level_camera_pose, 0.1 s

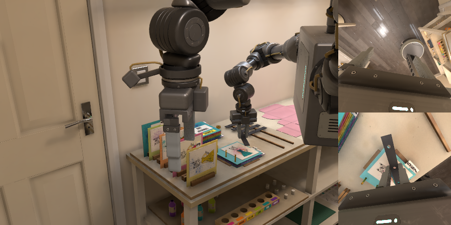R 310 649 1388, 3 100 7, 100 -4 6, 21. L 13 274 542, 0 100 0, 25 0 97, 110. Base. Camera 1521, -1 35 94, 100 4 0
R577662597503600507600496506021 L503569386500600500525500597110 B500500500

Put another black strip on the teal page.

R572663590503600509597495523000 L503569385
